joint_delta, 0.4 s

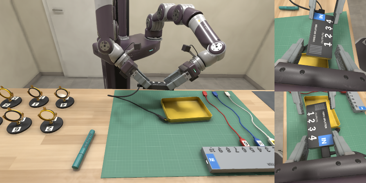R joints 34 -2 48 116 99 46 0, 420 -242 966, 67 40 -62, 69 -66 31, 60. L joints -22 61 12 44 -127 -80 -139, 487 -171 968, -41 -68 -61, -68 67 -29, 80. Torso joints 684. Camera 784 -639 1305, -59 56 -58, 67 74 3

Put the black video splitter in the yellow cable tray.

R500498500502501502499490 L511493501504504492494500
